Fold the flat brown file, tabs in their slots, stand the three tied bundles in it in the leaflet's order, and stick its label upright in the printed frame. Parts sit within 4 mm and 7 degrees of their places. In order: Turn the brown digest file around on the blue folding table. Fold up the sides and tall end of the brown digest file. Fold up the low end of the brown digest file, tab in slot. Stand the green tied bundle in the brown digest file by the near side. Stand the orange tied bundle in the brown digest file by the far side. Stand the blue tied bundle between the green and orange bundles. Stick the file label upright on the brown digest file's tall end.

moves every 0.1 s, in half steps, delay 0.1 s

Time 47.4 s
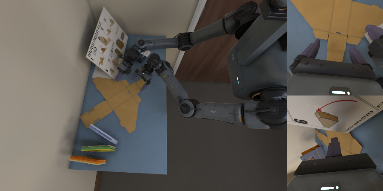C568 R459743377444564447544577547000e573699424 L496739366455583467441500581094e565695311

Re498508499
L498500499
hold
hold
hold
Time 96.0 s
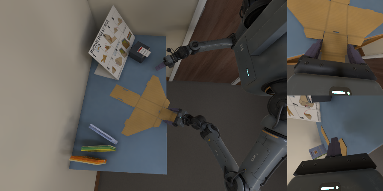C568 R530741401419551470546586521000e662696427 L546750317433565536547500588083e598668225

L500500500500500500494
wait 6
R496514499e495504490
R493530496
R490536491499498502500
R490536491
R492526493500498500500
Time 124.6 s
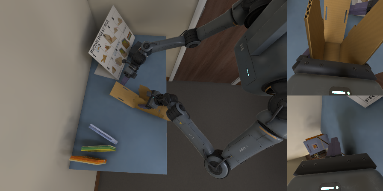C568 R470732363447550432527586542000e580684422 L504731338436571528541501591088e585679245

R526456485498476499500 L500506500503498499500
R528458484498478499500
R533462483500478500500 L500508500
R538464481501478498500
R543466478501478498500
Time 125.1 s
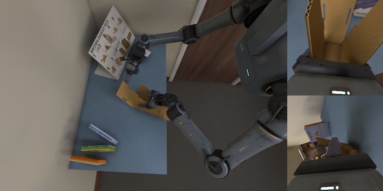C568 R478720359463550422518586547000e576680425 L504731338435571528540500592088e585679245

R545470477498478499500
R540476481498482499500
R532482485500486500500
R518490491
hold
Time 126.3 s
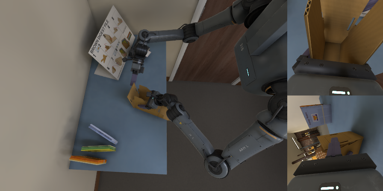C568 R489713353476550417510586549000e576680426 L504731337435571528540500592088e585679245

hold
L497506497
hold
hold
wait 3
R503500499500498500500 L498506499
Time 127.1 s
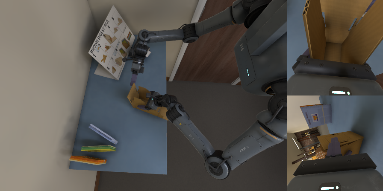C568 R489713353476550417510586549000e576680426 L504731336435571528540500592088e585679244

R505500497500494500500 L499508497
R507500498500494500500 L497508495
R508502496 L499508497
R510502495
R512502495 L500508500501500498500
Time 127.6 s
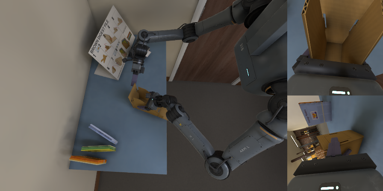C568 R491713352479550416509586550000e576680426 L503731336435571528540500592088e585679244

R511502497
R511502497
R511502497
R509500497e509510492
R514502494
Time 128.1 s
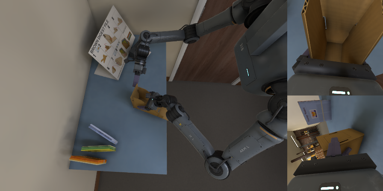C568 R493714352478551417509586550000e579682426 L504731336435571528540500592088e585679244

R518502491
R500500500500500500500 L502500501500500500500
R498502499498498499500
hold
hold
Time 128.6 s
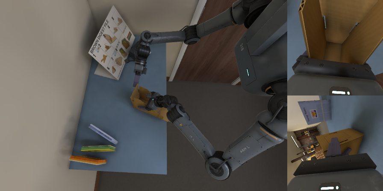C568 R493714352478550416509587549000e579683426 L504731336435571528540500592088e586679244

hold
R501500498
R498500499501498498500
R491500501
R484500505
R483498507
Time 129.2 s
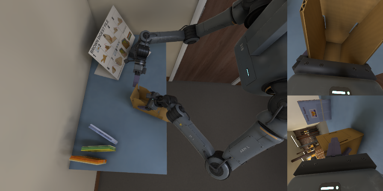C568 R492714352479550416509586550000e577681426 L504731336435571528540500592088e585679244

R485500508
R490500505
R496500501
hold
hold
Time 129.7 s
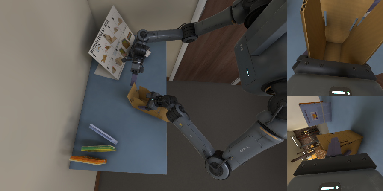C568 R489714353479550416509586550000e575679426 L504731336435571528540500592088e585679244

hold
R500502500
R500504500
R500504500
hold
R501502498
hold
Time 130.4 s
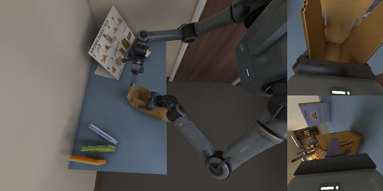C568 R489714353479550416509586550000e575679425 L504731336435571528540500592088e585679244

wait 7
L499500502
hold
hold
L498500499
hold
hold
R502500501500504500500 L499502497
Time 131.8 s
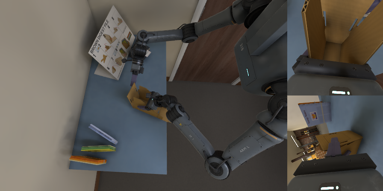C568 R489715353479550416509586550000e575679425 L504731336435571528540500592088e585679244

R504500499500506500500 L499502496
R509502497500506500500
R510502495
R512502495 L500502500
R509500497
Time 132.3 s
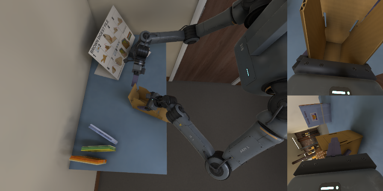C568 R491715352476550417511586549000e579683426 L504731335435571528540500592088e585679244

R509502497
R509502497
R510500495
R510500495
R512502495
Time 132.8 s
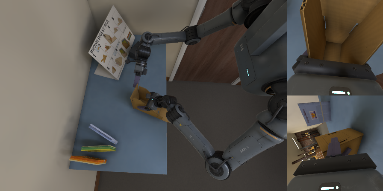C568 R494715351476550417511586549000e581684426 L504731335435571528540500592088e585679244

R512502495
R510502495
R510500495
R513502494
R515502492
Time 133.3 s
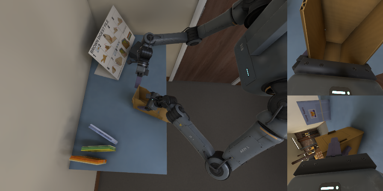C568 R496715350475550417511586549000e584686426 L504731335435571529541500591088e586678243

R500500500500500500500 L500500500500500500500
R498500499500498500500
hold
hold
hold
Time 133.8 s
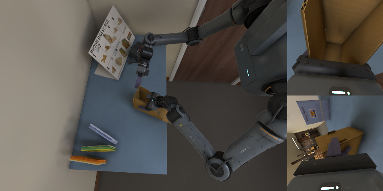C568 R496715350475550417510586549000e584686426 L504731335435571529541500591088e586678243

hold
L500500500500500500506
R501500498500498500500
hold
hold
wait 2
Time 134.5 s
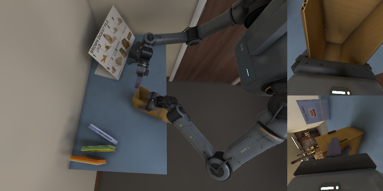C568 R496715350476550417510586550000e583686426 L504731335435570529541500591094e586678243

hold
R491500503501498503500 L500488500
R475496511505494510500 L503466499
R470484507510490516500 L505460497499500502500
R480474491513488519500 L509472497501500503500
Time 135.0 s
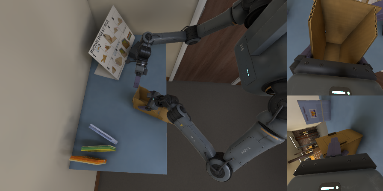C568 R492714351476552418502585553000e579682427 L505726335435570529541500591094e586677242

R488466479514486521500 L531488487501500503500
R492458479515484524510 L559498473501500503500
R495458484515482526508 L574502465501500503500
R501466492515482526510 L583500464501500504500
R508470496517482526500 L581502465501502504500
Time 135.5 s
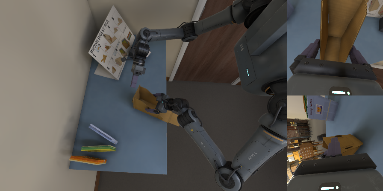C568 R490703347476558422474574563009e573677427 L521724328433568530541500591094e595672230

R511474497517480524506 L572504466501502503500
R510476495517480524500 L559510473501500503500
R510478495515480524513e488482517 L549522478501500504500
R514484496516480522500e488480519 L543538482
R512488495518480523500e489482513 L539550483501500503500
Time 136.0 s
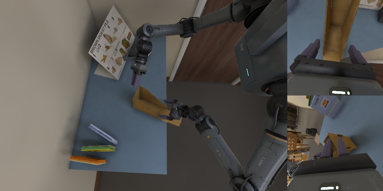C568 R493697346476565428447554566020e570673431 L537729320431566531542500591094e605669223

R510494495518478523500 L530548484
R508498494516478522503 L525540489501500503500
R508502496516480522500 L514526494
R507502498519480521500
R505502497519478521500e485478508
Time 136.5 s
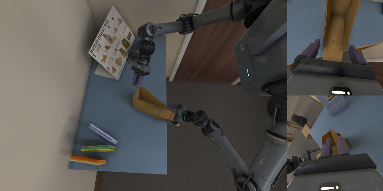C568 R496697345475572435425529560023e568669433 L542738318430564532542500591094e609670223

R504502495519476521503
R506504496519476519500
R508504496519478519500
R506504496516480516500
R503502497511484512500e489484503
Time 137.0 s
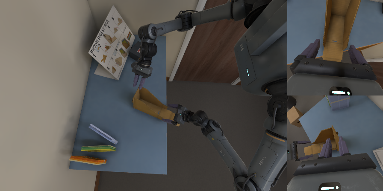C568 R497698343475578442411504545026e564664433 L542738318430564532542500591094e609670223

R503502499506490506500
R499500502503498503503
R500500500500500500500
hold
L500502500
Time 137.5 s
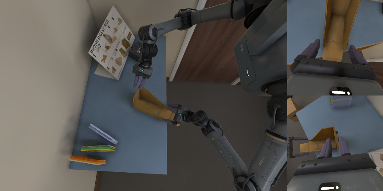C568 R497698343475579443409501541026e563662434 L542738318430564532542500591094e609670223

R500500500500500500503
hold
hold
R496512492
R494524486500500500497
R492534479
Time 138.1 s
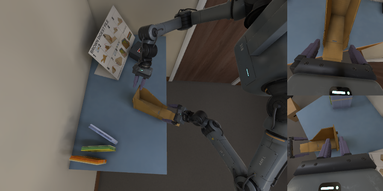C568 R497700342475579444409501541026e563663432 L542738318430564532542500591094e609671223

R491538476
R489538475502502501500
R489536475
R492530480
R495522488499500502497
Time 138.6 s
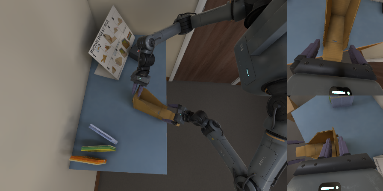C568 R494710336475579444409500541026e563665426 L542738318430564532542500591094e609671223

R498512493499500502497
hold
R500500500
R499500502500500500477
hold
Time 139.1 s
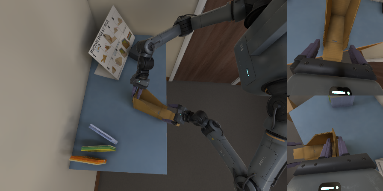C568 R494712334474579444409500541009e563666426 L542738318430564532542500591094e609671223

R500500500
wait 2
R500504500
R501506498
R503510499
R503512499
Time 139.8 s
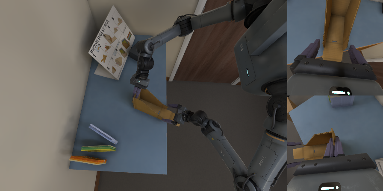C568 R493712334474579444409500541006e563665425 L542738318430564532542500591094e609671223

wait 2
L502512501
L500524500
L499534502
L499536502500498500496
L502532501
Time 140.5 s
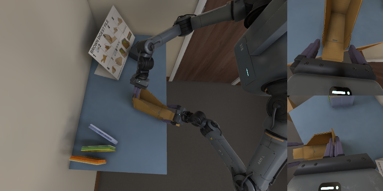C568 R493712334474579444409500541006e563666425 L542745318430564532541500591094e610674226

L501524498
L500512500
hold
hold
L501500498500500500466
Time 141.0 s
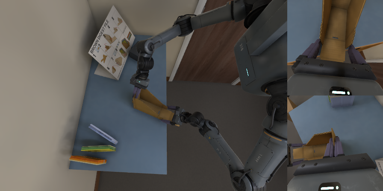C568 R493712334474579444409500541006e563666425 L542748318430564531541500591090e610675227

hold
hold
hold
L503500499500500500490
L500500500
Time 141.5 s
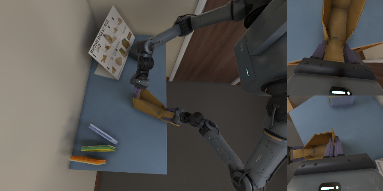C568 R493712334474579444409500541006e563666425 L542748318430564531541500591049e610675227

L495500503500500500490
L492500504
L492500504
L493500502
L494500500500500500500
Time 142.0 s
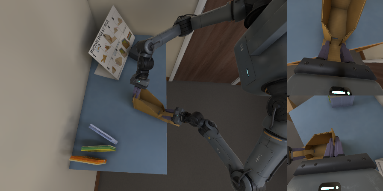C568 R493712334474579444409500541006e563665425 L541748319430564531541500591037e609676227

hold
L497500501500500500494
hold
hold
hold
hold
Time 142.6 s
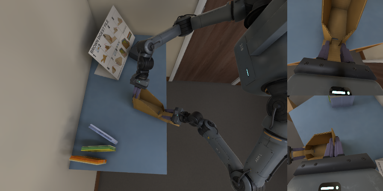C568 R493712334474579444409500541006e563666425 L540748319430565531541500591031e609675227

hold
L497500501500500500504
L491500503
L484500505500500500505
L476498509
L470500514500500500503
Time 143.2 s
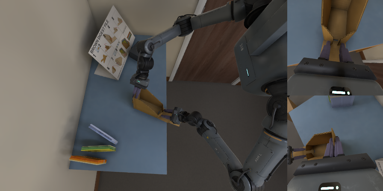C568 R493712334474579444409500541006e563665425 L538748320431565531541500591036e607676228

L465498518
L463498517
L462498515
L466496514501500503500
L480490508501500503497
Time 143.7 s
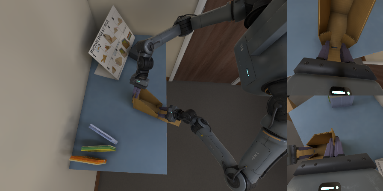C568 R493712334474579444409500542006e563665425 L530748323431565531541500591037e603678232

L494482504500500500494
L499468502
L501456498
L505446497
L509438499
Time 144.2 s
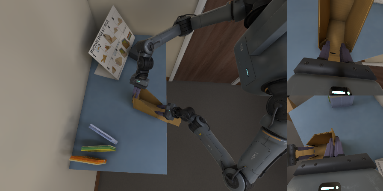C568 R493712334474579444409500542006e563665425 L529738324431565531541500591030e602675229

L509444497
L508454496
L507476498
hold
hold
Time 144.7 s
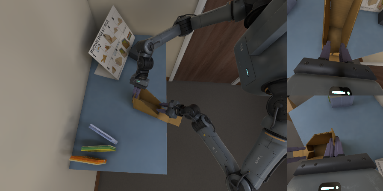C568 R493712334474579444409500542006e563666425 L530728324431565531541500591031e602671226

hold
hold
hold
hold
L505502497
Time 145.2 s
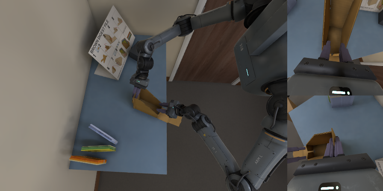C568 R493712334474579444409500542006e563665425 L530728324430565531541500591031e602671226

hold
hold
hold
L517494478512490495503
L532488458521480492504
L541488452525478489500
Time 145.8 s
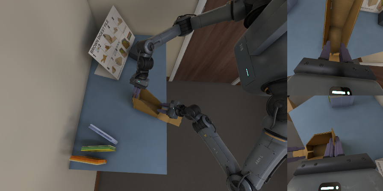C568 R493712334474579444409500542006e563665425 L533727320430564531536494593031e606668222

L538490460525478489505
L538494468525478489500
L540500475525478489500
L542504480525476489500
L543508482525476489500
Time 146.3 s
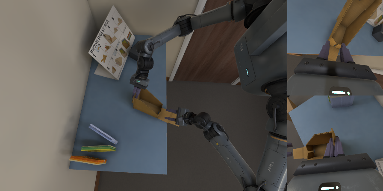C568 R493712334474579444409500542006e563666425 L543725311430564532514469594036e614660215

L545512485525478489500
L546514487524478491503
L545516489522478490500
L547518492523478488500
L547520490525478489500
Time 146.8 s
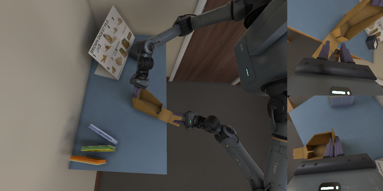C568 R493712334474579444409500541006e563665425 L555729307430564531490447584039e621660214

L547522490525478489500
L545524491525476489500
L544524493525476489500
L544526495525478489500
L541526496525478489503
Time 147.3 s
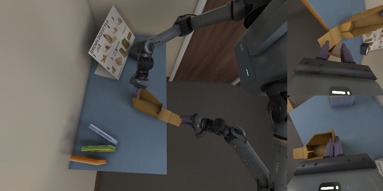C568 R493712334474579444409500542006e563665425 L567735305430564532466432565039e627660214

L539528498525478489500
L539532498523478488504
L538544500523478488500
L537556501523478488500
L531562502520482492500
